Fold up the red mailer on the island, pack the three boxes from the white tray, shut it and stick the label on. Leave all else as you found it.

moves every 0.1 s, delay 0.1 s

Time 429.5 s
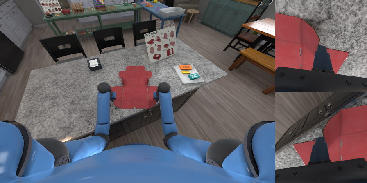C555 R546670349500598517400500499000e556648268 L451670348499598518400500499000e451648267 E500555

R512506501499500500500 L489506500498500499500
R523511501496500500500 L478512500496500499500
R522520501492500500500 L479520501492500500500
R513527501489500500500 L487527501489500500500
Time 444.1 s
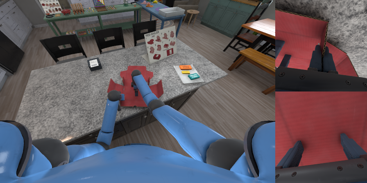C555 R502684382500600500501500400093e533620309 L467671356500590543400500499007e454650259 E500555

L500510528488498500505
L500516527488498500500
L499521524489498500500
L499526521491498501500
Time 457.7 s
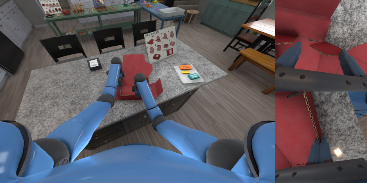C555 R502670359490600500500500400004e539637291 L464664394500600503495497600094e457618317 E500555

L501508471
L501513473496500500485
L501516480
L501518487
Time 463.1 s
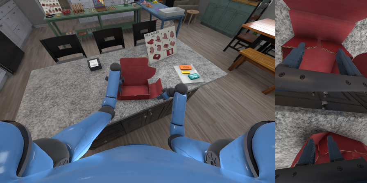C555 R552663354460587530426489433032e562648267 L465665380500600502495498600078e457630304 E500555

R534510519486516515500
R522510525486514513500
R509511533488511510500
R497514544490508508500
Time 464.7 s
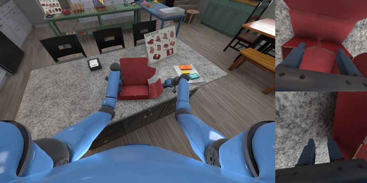C555 R559673388439576521421443478032e573633299 L465665380500600502495498600078e457630303 E500555

R476485502504502495500
R476487502504502493500
R475490501504502493500
R475494501504502494500
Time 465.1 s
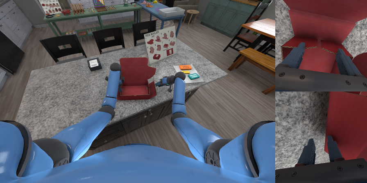C555 R549665387445579528416450476032e567637295 L465665380500600502495498600078e457630304 E500555

R474498502504502495500
R474500502503502496500
R474503502501501496500
R473507502500501497500
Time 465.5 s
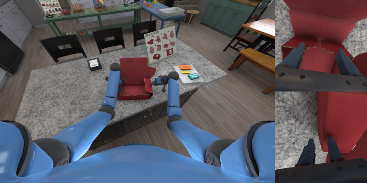C555 R537662387453581536412459477032e560639291 L465665380500600502495498600078e457630304 E500555

R476512502499501498500
R482515502
R485516502501500499500
R492516504504500499500
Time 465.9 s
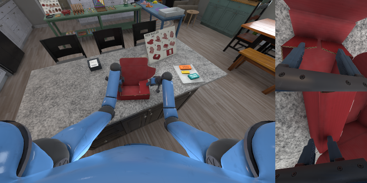C555 R529663386455581536411461477032e557640290 L465665380500600502495498600078e457630304 E500555

R497515506506501497500
R500516508507503494500
R500519511508506491500
R500520513509508488500
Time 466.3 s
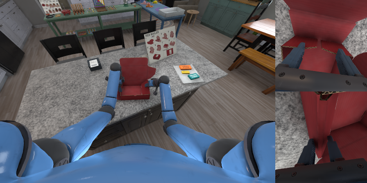C555 R527668387459580545409467476032e556642285 L465665380500600502495498600078e457630304 E500555

R499518512508509486500
R499516511507510486500
R499516511507510486500
R500515510506509487490
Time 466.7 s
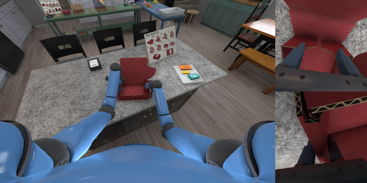C555 R527674391481579559402487486032e552644280 L465665380500600502495498600078e457630304 E500555

R503512507503506492488
R506512505501502498484
R507512505500501499500
R507513505500501498490
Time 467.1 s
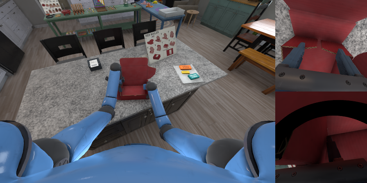C555 R528676393495577564400498494027e550644280 L466665380500600502495498600078e457630304 E500555

R507513505500501497490
R506513505500501496490
R506511505501500496490 L499513501498500500500
R507509505
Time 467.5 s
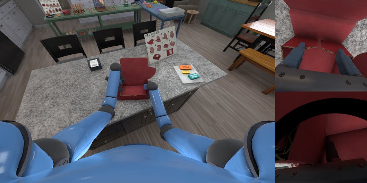C555 R528676393493577564400496494023e551644280 L466665380500600501495499600078e457630305 E500555

R507508505500501495490
R507506505500501495490
R506506505501500495490
R506506505501500495490
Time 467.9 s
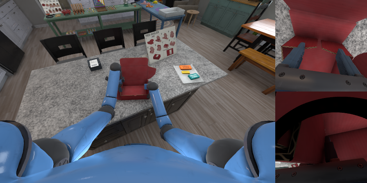C555 R529676392493577564400495495020e551644280 L466665380501600501495499600078e457630304 E500555

R505506504501500496491
R505506504501500496491
hold
hold
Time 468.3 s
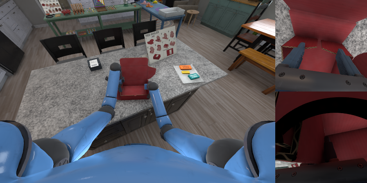C555 R529676392493577564400496494018e551644279 L466665380501600501495499600078e457630304 E500555

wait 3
R505510505501500496510
R505513505501500496491
R505514505501501496491
R505513505501500497474
hold
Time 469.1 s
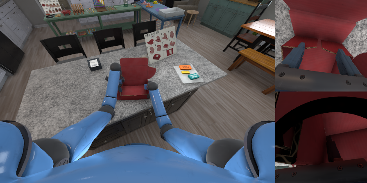C554 R529676393495577564400498495028e551644280 L466665380501600501495499600078e457630305 E500555

hold
hold
hold
R500503504500500500500 L500502504499500500500
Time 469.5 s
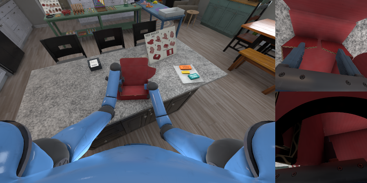C555 R529676393494577563400497494017e551644280 L466665380501600501495499600078e457630305 E500555

hold
L501504504500500500500
hold
hold
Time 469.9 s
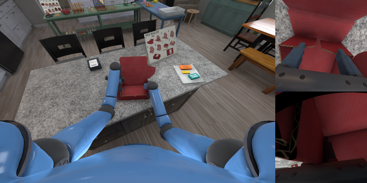C555 R529676392494578562400497494015e550644279 L466664379501600501495499600079e457630303 E500555

R502500503503500498500 L500510498499499501500
R504497505504499496500 L500514497
R504495505 L500515496
R503495505
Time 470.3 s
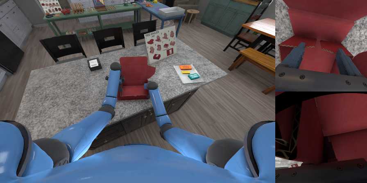C555 R529676392495578562400498494015e551644280 L466664380500600502494498600078e457630304 E500555

hold
L501514496498500500500
hold
hold
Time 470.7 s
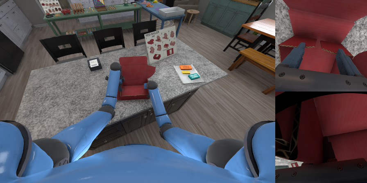C555 R529675392496578562400500494014e551644280 L466664380500600501494499600078e458630304 E500555

R504502505504500500507
R505506505
R505508505
R504511504
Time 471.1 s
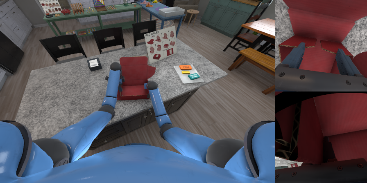C555 R529676393495578562400499494015e551644280 L466664380500600501494499600078e458630304 E500555

R504514504
R505517504
R505518504
hold
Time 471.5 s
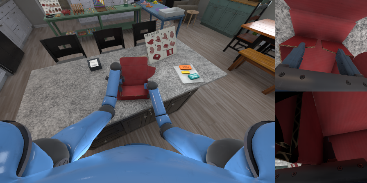C555 R529676394495578563400499493015e551644281 L466664380501600500494500600078e458629305 E500555

hold
R504522506
R504525507
hold
hold
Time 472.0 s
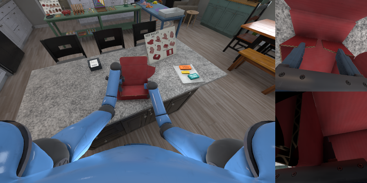C554 R529676395495577564400499493015e551644283 L466664381501600501494499600077e458629306 E500555

hold
R504528508
R504530509501501499500
R504531509
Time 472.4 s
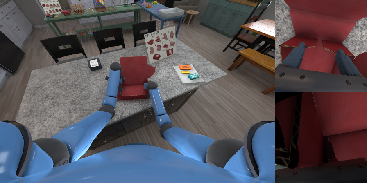C554 R529676395495577564400499493015e551644283 L466664381500600501494499600077e458630306 E500555

hold
hold
R504518509501501499511
R504508510501501499493
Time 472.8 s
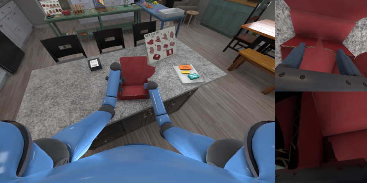C554 R529676395495577563400499493015e551644283 L466664381500600501494499600078e458630306 E500555

R504505511501501499493
R503505510502501499493
R503506507502501499480
hold
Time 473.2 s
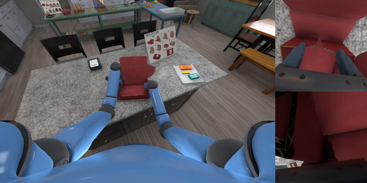C555 R529675395495577563400499493014e550643282 L466664380500600501494499600078e457630305 E500555

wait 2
R504505506
R505503506
R505501506
R505499506
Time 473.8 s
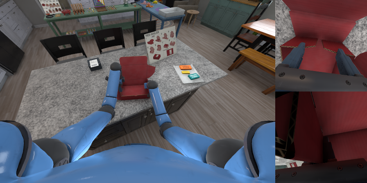C555 R529675395495577563400500492014e551643282 L466664379500600501494499600078e458630304 E500555

hold
hold
hold
R505503503502502500507
R504507501
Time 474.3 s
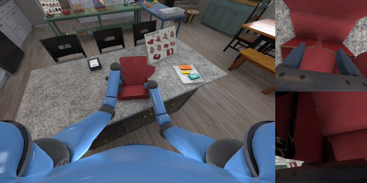C555 R529675395495577563400500492014e551643282 L466664379500600501494499600078e458630304 E500555

R504510501
R504514502
R504518502
R504521502
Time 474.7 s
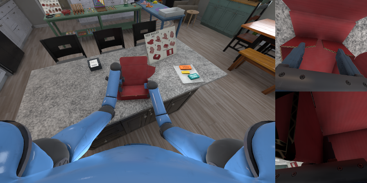C555 R529676395495577564400500493014e551644282 L466664380500600501494499600078e458630305 E500555

hold
L501515502
hold
hold
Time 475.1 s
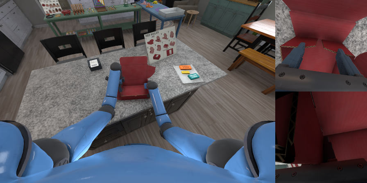C554 R529676395495577564400500493015e551644282 L466664380500600501494499600078e458630305 E500555

R503524502
R503526503
R503527503
hold
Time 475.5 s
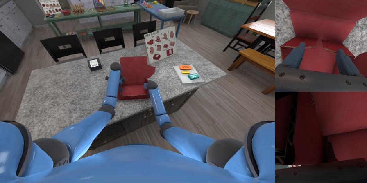C554 R529676396495576564400500493015e551644283 L466664380500600501494499600077e458630306 E500555

hold
R503519505500500499490 L496499506510492493460
R503513508500498499500 L490482510521484486460
R502511508 L483470511520480482460
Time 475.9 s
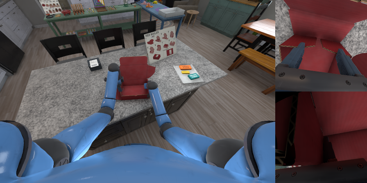C555 R529676395495576564400500493015e550643282 L464662380507599511485490598077e456632303 E500555

L477467508513480481463
R502511504 L472477506505479481500
L468490503498478481500
L464498503493478481500
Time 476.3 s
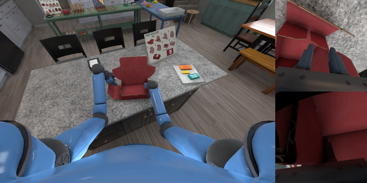C555 R529676396495577564400500491014e551643282 L454650382526591532451484586039e447637295 E500555

L463502503490478480500
L463503502489478480500
L465505502487478481500
L474513503486479483500
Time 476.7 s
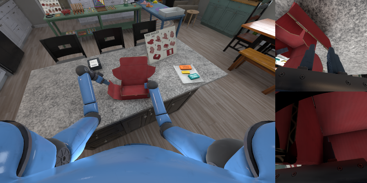C555 R530676396495577564400500491014e551643282 L437650381543585531425514564032e436635295 E500555

L484523503485480485500
L493536503484480486500
L500545504485479486500
L508543506487482488500
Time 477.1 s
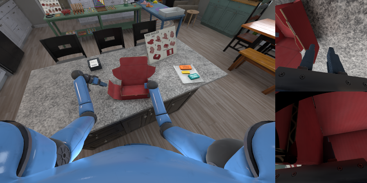C555 R530676396495577564400500491014e551643282 L431661381554580527417545531032e430634295 E500555

L513533507491486490500
L510519505495492494500
L504508503
hold
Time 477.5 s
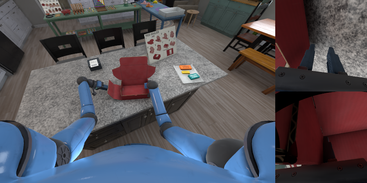C555 R530676396495577564400500491014e551643282 L435673382559576528420559511032e431635294 E500555

hold
L508496500501499501500
L515490497501498502500
L519487498502499503500
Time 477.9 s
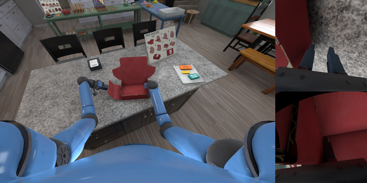C555 R530676396495577564400500491014e551643282 L438670381557576530418557510032e434637291 E500555

L521485502504499503500
L523485505504498505500
L523486506503498507500
L524488505503498507500
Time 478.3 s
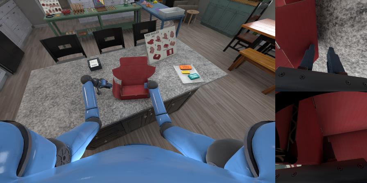C555 R530676396495577564400500491014e551643282 L447663382550579536414550511032e439640288 E500555

L525491505503497506500
L525494506503498505500
L526497506503498505500
L527500506502498504500
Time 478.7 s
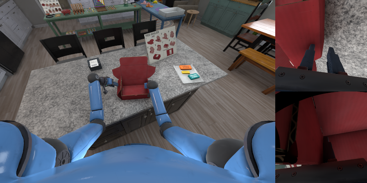C555 R530676396495577564400500491014e551643282 L458659383541581542409541510032e445642286 E500555

L527504505500499503500
L524507505
L520509505500500501500
L514511504502500501500
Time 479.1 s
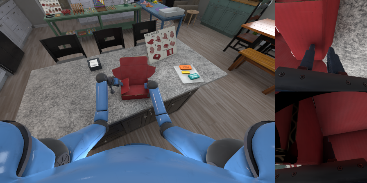C555 R529676396495577564400500491014e551643282 L467660384538582543408538509032e448642285 E500555

L509512504503500501500
L504513506505499503500
L501515508506497506500
L500518511507494509500
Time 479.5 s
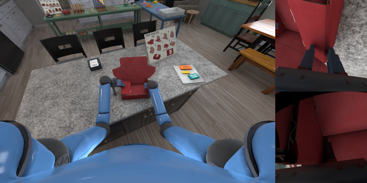C555 R530676396495577564400500491014e551643283 L470664385533580550406532510033e451644281 E500555

L500520512507492513500
L500519512506491514497
L500517512506491514500
L499516511505490514500
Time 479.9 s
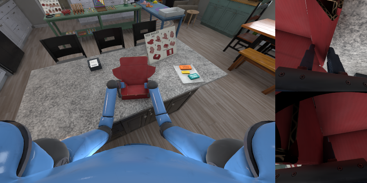C555 R530676396495577564400500492014e551643282 L469670388510579561401512500033e455646277 E500555

L499515510504490513490
L497512508502494508487
L496510505500498503490
L495511504
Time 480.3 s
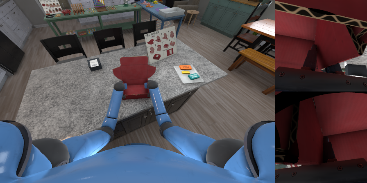C555 R530676397495577564400501492014e551643283 L468673390495576564400500491022e457646277 E500555

L495511504500499501490
L497510504500499501490
L498509504499499501492
L498509504499499501492
